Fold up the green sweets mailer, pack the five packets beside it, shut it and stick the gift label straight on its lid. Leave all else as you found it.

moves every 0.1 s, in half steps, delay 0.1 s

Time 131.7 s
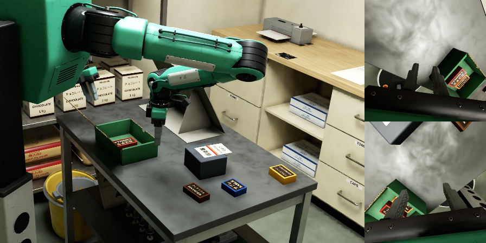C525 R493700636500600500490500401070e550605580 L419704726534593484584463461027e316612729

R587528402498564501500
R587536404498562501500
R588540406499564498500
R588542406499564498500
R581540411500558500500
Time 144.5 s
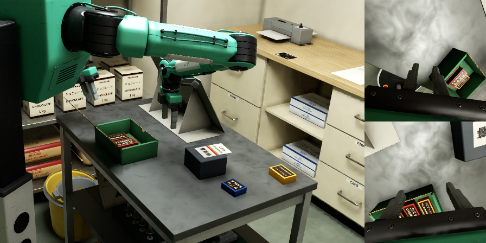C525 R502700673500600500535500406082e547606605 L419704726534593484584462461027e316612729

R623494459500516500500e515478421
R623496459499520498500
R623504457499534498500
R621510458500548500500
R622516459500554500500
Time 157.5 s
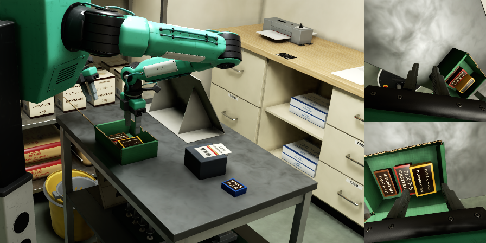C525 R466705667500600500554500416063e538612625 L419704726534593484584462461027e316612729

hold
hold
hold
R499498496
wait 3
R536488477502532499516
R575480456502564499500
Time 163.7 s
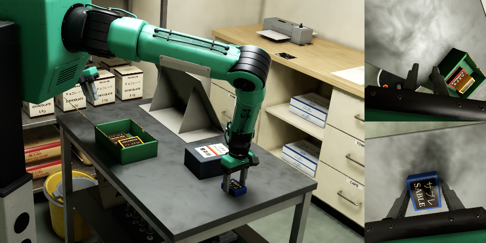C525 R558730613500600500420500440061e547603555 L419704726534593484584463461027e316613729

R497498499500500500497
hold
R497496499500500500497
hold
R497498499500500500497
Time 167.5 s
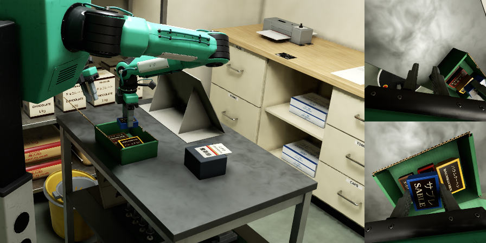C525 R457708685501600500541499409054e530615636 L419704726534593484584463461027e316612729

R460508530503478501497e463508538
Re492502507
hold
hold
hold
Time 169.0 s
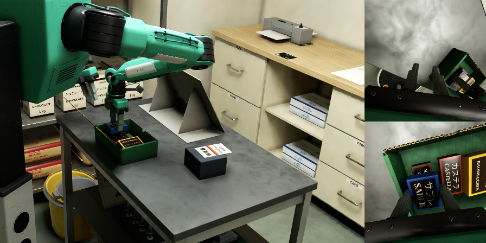C525 R448718692500600500550500413054e519622647 L419704726534593484584462461027e316612729

R499534498
R501512497
hold
hold
R501500497500500500514
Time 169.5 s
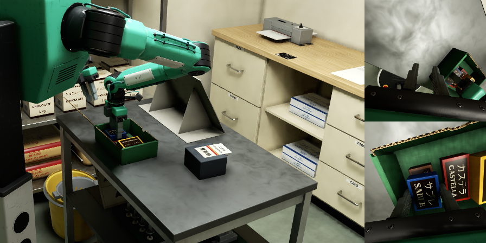C525 R448724691500600500549500413054e517627647 L419704726534593484584462461027e316612729

R501500497500500500507
hold
hold
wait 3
R501498497500498500500
R504498494500494500500
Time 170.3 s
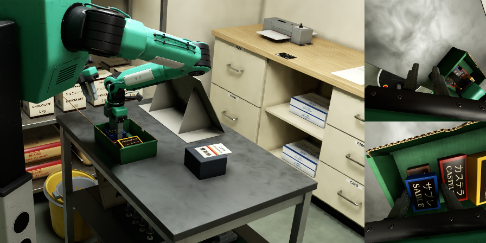C525 R448725691500600500549500413061e517627647 L419704726534593484584462461027e316612729

R503498492500492500500
R503498492502494499500
R502498495502496499500
hold
hold
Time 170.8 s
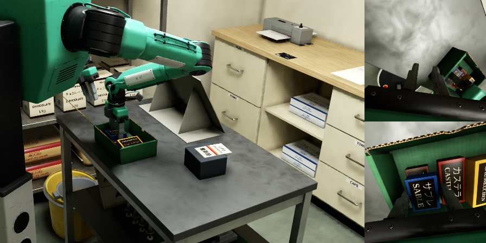C525 R448724690500600500554500416061e518627646 L419704726534593484584462461027e316612729

R499474498e502482506 L467472502504500509500
R498448501e507468508 L434448506510500520500
R498426501e513458506 L416432509511500524500
R502420495e519456499 L412434506512502525500
R521418492500494500500 L413434508512502525500
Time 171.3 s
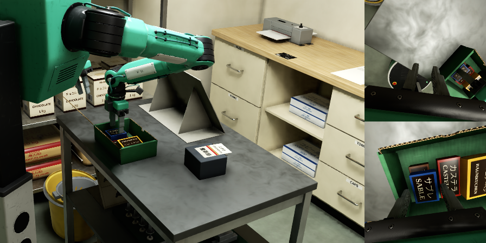C525 R448716691500600500554500416061e520621647 L408696727524596489587473459027e309604729

R542426488498486501500 L415434507512500525500
R572434481498476501500 L417434506510500526500
R594438477500470500500 L421438507509500524500
R607442472500466500500e565440424 L449460502506500517500
R606442470499466498500e556444423
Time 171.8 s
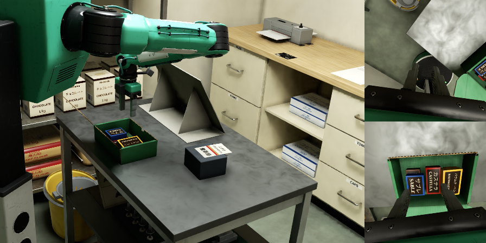C525 R462697688500600500566500425061e532607637 L386680730503600499590496457027e297592725

R607442472499466498500e550446418
R608444473500466500500 L500498500
R608442473500466500500
R599446473499468498500
R561464481499480498500 L499498496
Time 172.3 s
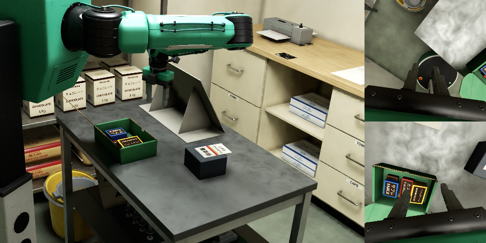C525 R490682681500600501586500448061e545594614 L384678731500600500590500457027e296591724

R522486491
hold
hold
hold
hold
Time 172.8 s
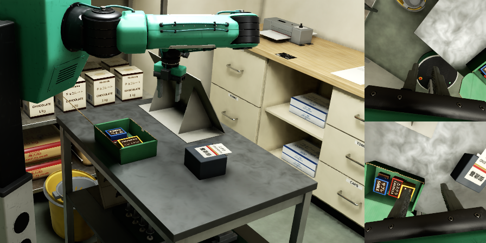C525 R498678679500600500590500456061e547591607 L384678731500600500590500457027e296591724

L499496496
R499498496 L497496497
hold
hold
hold
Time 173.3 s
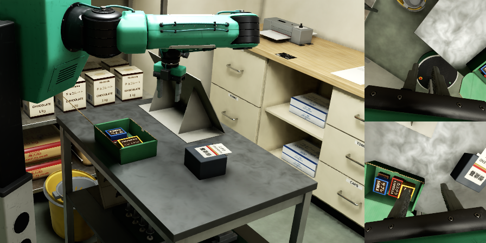C525 R497678678501600500590500456061e547591607 L384678730500600500590500457027e295591724

hold
B499502497
B497507487
R499498496 B494515473
B492523458
B489530446
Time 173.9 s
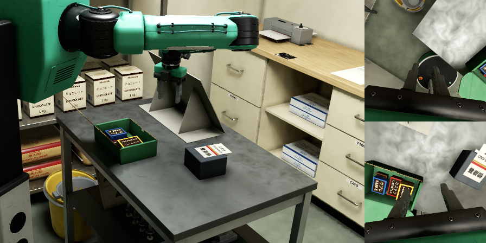C525 R498678674500600500588500453061e545591601 L387678731500600500589500454027e297591728

B487535436
B486540429
B486543424
B486543423
B486542424
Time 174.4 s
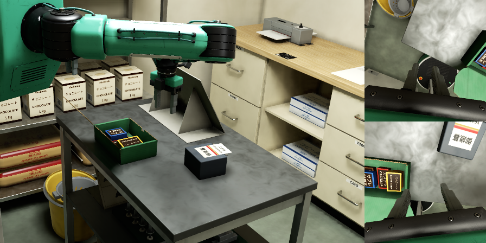C525 R494678649501600500575500434061e523591567 L399677730500600500576500434027e312591748

B486539429
B487535437
B490529448
B492522460
B495514473
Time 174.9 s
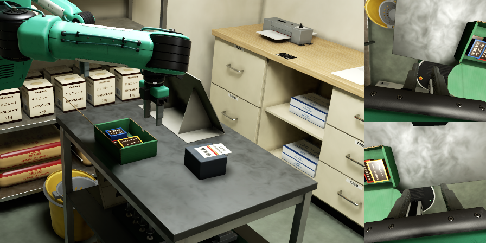C525 R485678626501600500557500418061e494592539 L411677727500600500558500418027e332591765

hold
L500498496
hold
hold
hold
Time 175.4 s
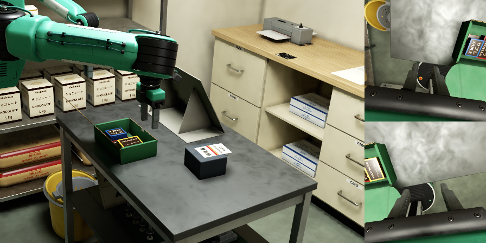C525 R483678621500600500553500415061e487592534 L415678726500600500554500416027e336591768

hold
hold
hold
hold
hold
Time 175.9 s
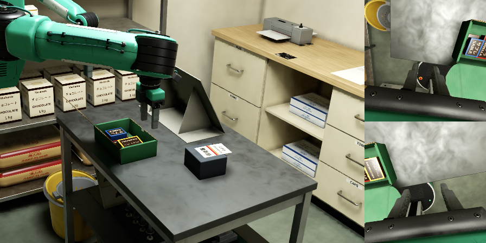C525 R483678621501600500553500415061e487591534 L414678726500600500554500416027e336591768

hold
R485508495526484501503 L489498487491516476524
R475516490551468499500 L480496476480532454500
R466518483562460500496 L470492467476538443500
R464514484565460501500 L471490464475538441500
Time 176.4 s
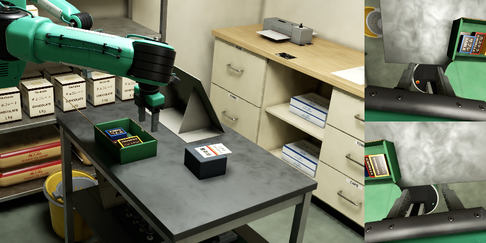C525 R481680621499599516562513422064e484594524 L413678724515599492544486411051e325593768

R470518488563462501500 L477494468474538444500
R475518490558464501500 L481496473475536447500
R480518493551468499500 L484498476479532452500
R483514494547474499500 L485498478482528458500
R480512493542476499500 L486496480483526462500
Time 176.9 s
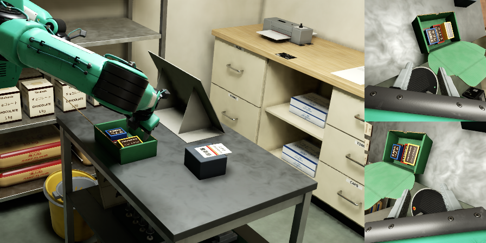C525 R473685618486578561581544462060e471601502 L407676716550578462500456410051e297598764

R482512492539476500500e472548477 L484496480484524463500
R481512495539476500500e474552482 L486496480484524465500e474532489
R481512495540476499500 L488498479484524465500e480540488
R480510497541476495500 L487498477489524461500e490534491
R471518496542474482500 L486496469503526452500e488528492
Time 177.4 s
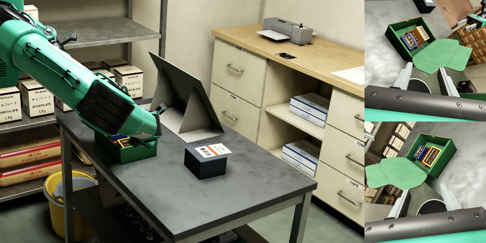C525 R469688616471553580586551497060e464611496 L404676711560553440467448421051e289604761

R463524497544472464500 L482496460517528444500e488526492
R456528498543474449500 L479500450528526440500
R454530498542476441500 L480502448534524438500
R453530501539478440500 L482502449536524439500
R454532503538480438500 L485504450538524438500
